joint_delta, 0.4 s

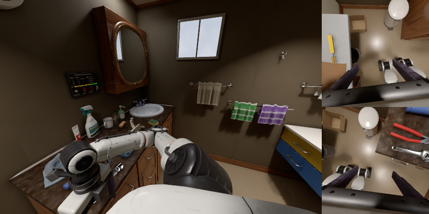R joints 42 60 -40 135 78 -109 63, 320 -260 909, 0 0 -100, -1 -100 0, 128. L joints 69 64 -71 135 84 -96 69, 320 240 909, 0 0 -100, 0 -100 0, 128. Torso joints 361. Base. Head -80 20. Camera 87 -92 1371, 16 -93 -34, -98 -17 0

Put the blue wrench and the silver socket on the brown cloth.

R500500500501500500501500 L500501500501500500500500 B573500499 E501500
